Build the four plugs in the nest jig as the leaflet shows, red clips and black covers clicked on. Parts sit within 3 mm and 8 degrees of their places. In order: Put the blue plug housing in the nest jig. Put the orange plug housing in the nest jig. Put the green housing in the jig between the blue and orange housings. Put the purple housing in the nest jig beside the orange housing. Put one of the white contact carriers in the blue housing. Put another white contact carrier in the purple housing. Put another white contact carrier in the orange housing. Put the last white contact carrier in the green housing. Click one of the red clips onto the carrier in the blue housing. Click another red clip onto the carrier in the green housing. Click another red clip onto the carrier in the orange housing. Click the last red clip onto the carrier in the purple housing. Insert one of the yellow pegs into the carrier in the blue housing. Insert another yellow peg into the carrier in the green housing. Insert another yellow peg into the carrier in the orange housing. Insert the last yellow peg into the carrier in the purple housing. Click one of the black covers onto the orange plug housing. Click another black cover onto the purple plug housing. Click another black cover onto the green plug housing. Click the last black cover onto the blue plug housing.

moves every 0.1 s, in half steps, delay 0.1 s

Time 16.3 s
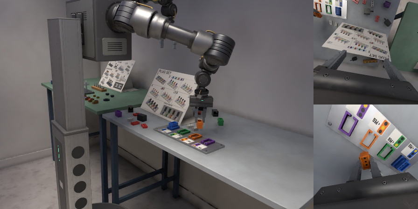C515 R553602564500600500401500514025e557510508 L515518660500600500442500581111e461443689

R479508459500586500500e490502463
R481510463501570502500
R483514468500554500500
R488514477500536500500
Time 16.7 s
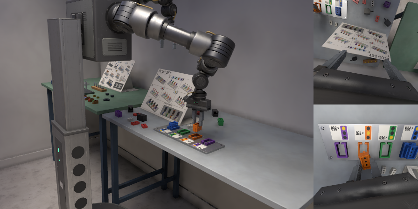C515 R549604556500600500425500566025e555511501 L515518660500600500442500581111e461443689

R492514484500520500500
R496510493
R498508496500502500500
hold
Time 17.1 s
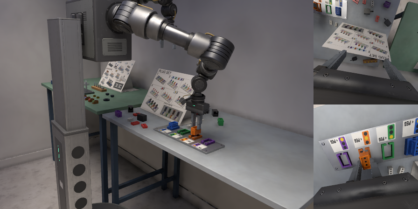C515 R547606553500600500437500578025e553512498 L515518660500600500442500581111e461443689

hold
hold
R499502498498502501500
R496504497
R496508497498502501500
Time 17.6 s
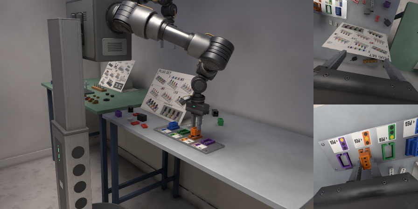C515 R547607553500600500437500578025e553513498 L515518660500600500442500581111e461443689

R497510499
R500516500
R500518500
R499518498
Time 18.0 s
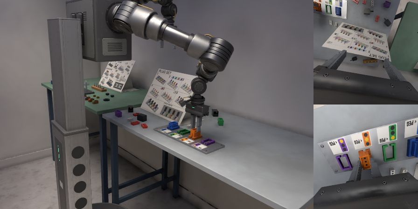C515 R547609552500600499438500578025e553514498 L515518660500600500442500581111e461443689

R499512498
hold
hold
R499502498498500501513
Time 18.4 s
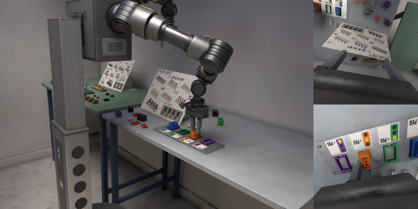C515 R547611552500600499438500578025e552515498 L515518660500600500442500581111e461443689

hold
hold
hold
R500496500
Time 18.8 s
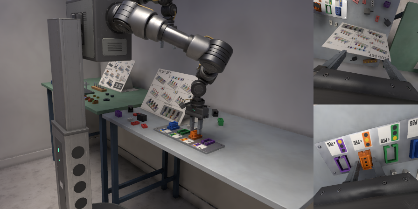C515 R547612552500600499438501578038e552515499 L515518660500600500442500581111e461443689

R502478499500498500500
R506458495500494500508
R529438474502482499500
R554430452502468499500
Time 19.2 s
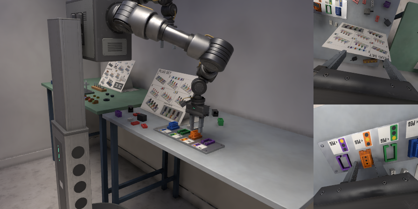C515 R547608552500600499437501577046e553513498 L515518660500600500442500581111e461443689

R572438434500462500500
R572454431501462502500
R565474439500470500500
R552486453500478500500
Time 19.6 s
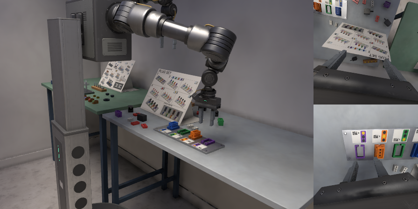C515 R559596541500600500421500561046e551503487 L515518660500600500442500581111e461443689

R534498469500488500500
R519504481500494500500e498488492
R509506491e500492496
R505504497
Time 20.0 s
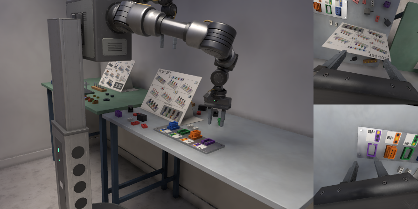C515 R566595534499600500415500553046e550500482 L515518660500600500442500581111e461443689

hold
hold
hold
B500500501
B498500508
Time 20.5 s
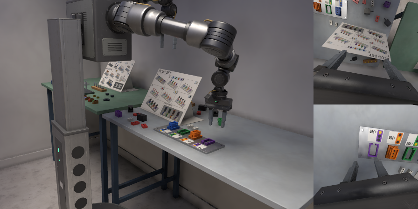C515 R567596533500600500415500553046e550499482 L515518660500600500442500581111e461443689

B494500522
L496500502 B490500538
R496496505 L493498504 B486499553
L491498505 B483499563
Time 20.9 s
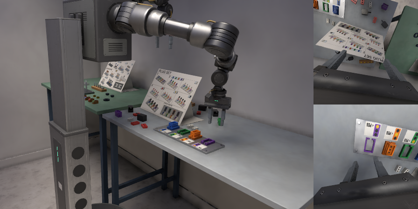C515 R568596543499600500411500546046e553499489 L506518665500600500436500577111e453443690

R497496506 B481499570
B481499573
B481499573
B482499568
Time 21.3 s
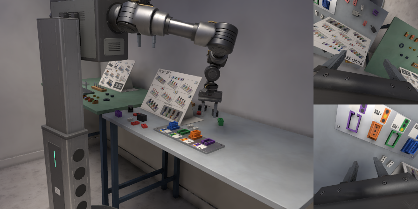C515 R564596570500600500404500527046e561500512 L478518677500600500421500562111e423443690

B484499559
B487499549
R501500497 B491500534
B495500518
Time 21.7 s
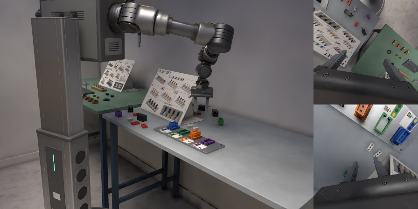C515 R557595590500600500401500511046e564500534 L455518681500600500412500548111e397443684

L506500499
R503504496
hold
R499500498 L500500500
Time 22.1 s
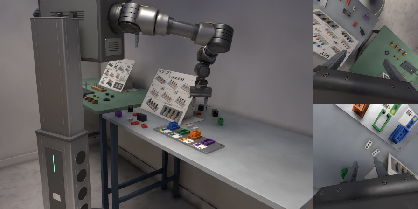C515 R557596591500600500400500509046e564500538 L453518681500600500411500546111e392443683

hold
hold
hold
hold
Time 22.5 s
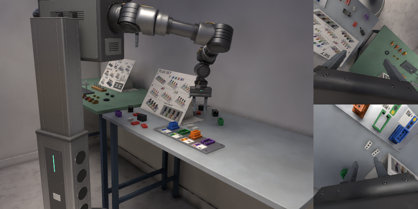C515 R556596591500600500400500509046e564500538 L453518681500600500411500547111e393443683

R513490507
R529482517
R559484535
R586500548
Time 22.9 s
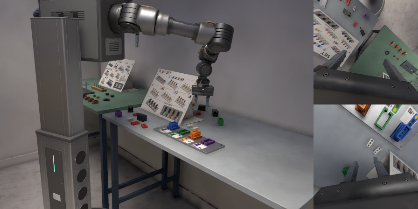C515 R560594593500600500400500509046e564499538 L453518681500600500412500547111e393443683

R605516558
R607528559
R598538555
R583542547
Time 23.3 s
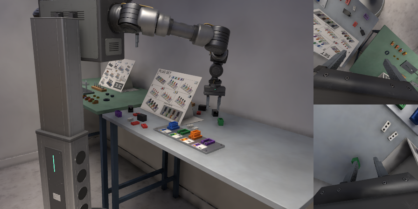C515 R579597603499600500400499509046e564501550 L453518681500600500411500547111e393443683

R560544534
R541542524
R524536512
R514528506
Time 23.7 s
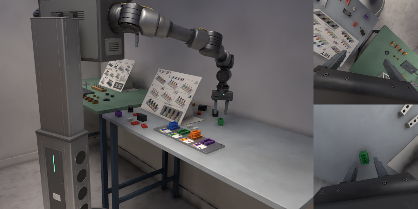C515 R590605610499600500400499509046e560506565 L453518681500600500412500547111e393443683

R507518501
R502510499
hold
hold
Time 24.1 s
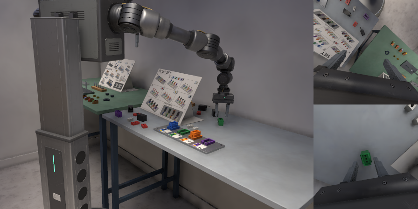C515 R592609610500600500400500509046e558509569 L453518681500600500412500547111e393443683

hold
R500508500502500499500
R499516503502498499500
R498524501
R498522501
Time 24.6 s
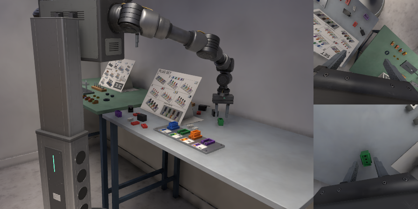C515 R592610610500600500400500509046e558510569 L453518681500600500412500547111e393443683

R500518500
R498512501500500500460
R500506500500500500460
R500502500500500500460
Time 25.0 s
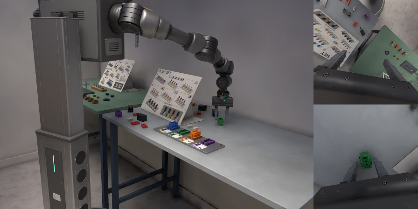C515 R592614610500600500400500508046e556513571 L453518681500600500412500547111e393443683

R500500500500500500468
hold
hold
R500496500
R496478497500496500500
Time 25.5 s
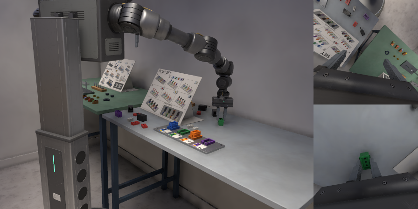C515 R592614610500600500400500508025e556513571 L453518681500600500412500547111e393443683

R489460492500486500500
R467448475500460500500
R440450454500432500500
R424460440500412500500
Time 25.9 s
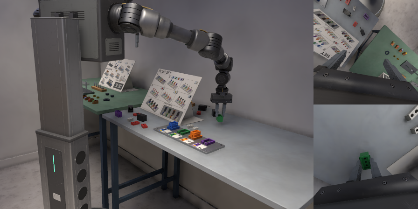C515 R588607608501600500400501492025e560508565 L453518681500600500412500547111e393443683

R420474438501406502500
R421488439499404503500
R423496443498402501500
R425500446498400501500
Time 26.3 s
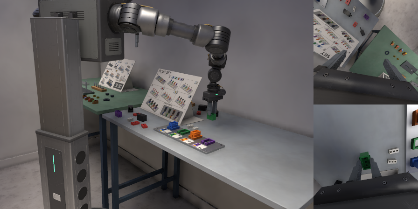C515 R573602596500600501423501436025e564502546 L453518681500600500412500547111e393443683

R427502446500400500500
R426500444500402500500
R425500442500402500500
R423502443500404500500
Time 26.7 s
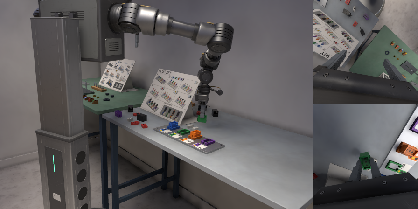C515 R559602586501600501479501402025e564499536 L453518681500600500412500547111e393443683

R422504441498406501500
R423506443498414501500
R427508446500424500500e496496479
R437514452500442500500e499498480
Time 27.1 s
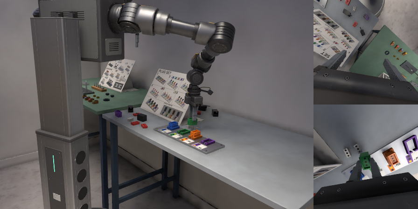C515 R544603575501600500538500407025e563499529 L453518681500600500412500547111e393443683

R447516462501458502500
R464516474499474503500
R478516484500486500500
R489512492500494500500
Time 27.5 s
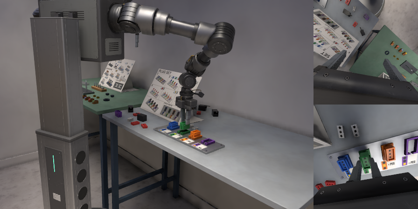C515 R535606568500600500561500421025e563499526 L453518681500600500412500547111e393443683

hold
R500502500
hold
hold
hold
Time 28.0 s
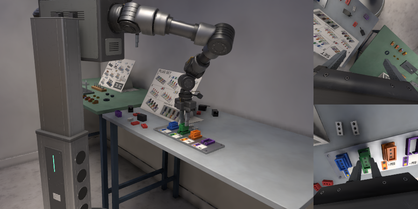C515 R534607568500600500562500422025e563500526 L453518681500600500412500547111e393443683

R501500502
R502500504500498500500
R502500504
R502502504
R501506502
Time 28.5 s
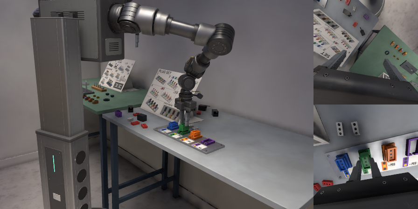C515 R535607568500600500563500422025e563500526 L453518681500600500412500547111e393443683

R500510500
R499514498
R500516500
R500516500
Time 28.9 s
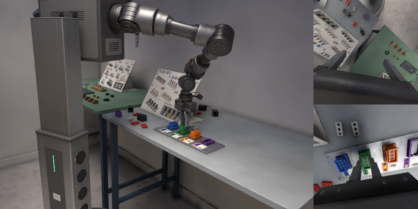C515 R535609568500600500563500422025e563501527 L453518681500600500412500547111e393443683

R500512500
hold
hold
R500502500501500497513
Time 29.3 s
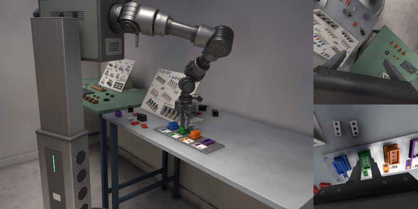C515 R535611568500600500563500422025e562502528 L453518681500600500412500547111e393443683

hold
R500502500500500500500
hold
R500496500
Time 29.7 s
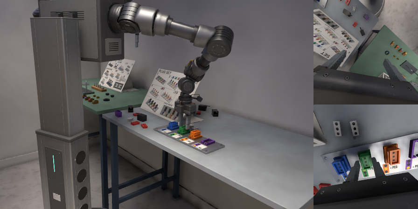C515 R535612568501600500563500422038e562503528 L453518681500600500412500547111e393443683

R496478505500498500500
R485462510500494500508
R453458536500484500500
R419466560500474500500
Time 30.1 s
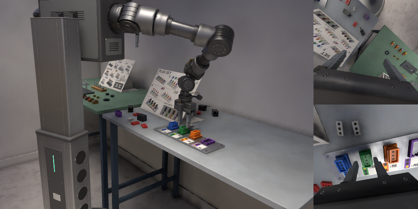C515 R534608569500600500564500423046e563501528 L453518681500600500412500547111e393443683

R394480582500462500500
R386490588499452498500e482550669
R383496592499446498500e464548687
R380498591500442500500e445532698
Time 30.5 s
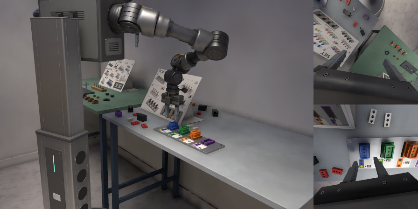C515 R516604582500600501580500439046e562508550 L453518681500600500411500547111e393443683

R379500588498440501500e428514700
R381500588498438501500e408496696
R381500588499438498500e395498676
R380498589500436500500e382484660
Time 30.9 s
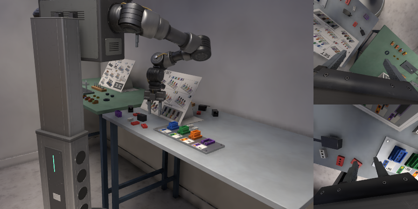C515 R494604600500600500597500475046e549512587 L453518681500600500412500547111e393443683

R380498589500438500500e378482638
R381498588500440500500e377484615
R383500587500444500500
R384502585500448500500
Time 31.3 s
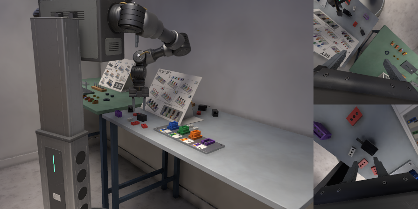C515 R471604617501600500599499516046e526510615 L453518681500600500412500547111e393443683

R393504580501456502500
R402508571501466502500
R422512558501474502500
R440516545500482500500
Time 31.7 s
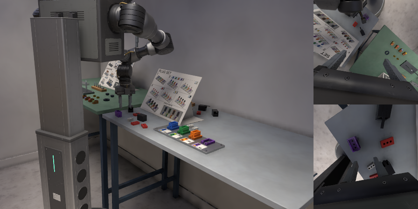C515 R451604633500600500589500545046e505510627 L453518681500600500412500547111e393443683

R463516528500490500500
R478516518
R490512507503498501500
hold
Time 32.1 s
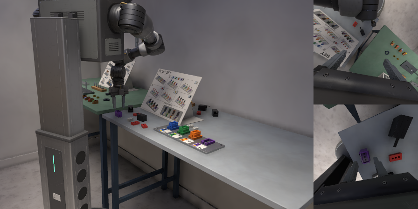C515 R442607640500600499585500552046e495512630 L453518681500600500412500547111e393443683

R500502500
R500502500500500500500
hold
R500500500
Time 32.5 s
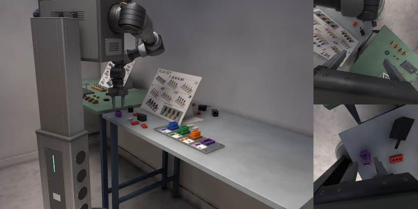C515 R441608640500600500585500553046e495512630 L453518681500600500412500547111e393443683

hold
R500504500
R499512498
R499520498
R500522500
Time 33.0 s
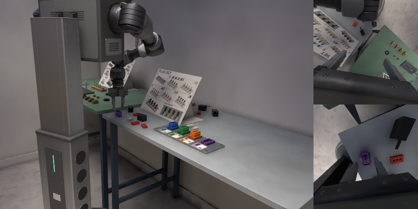C515 R441609640500600500585500553046e494513630 L453518681500600500412500547111e393443683

R500520500
R500516500
R500510500498498501460
R500504500498500501460
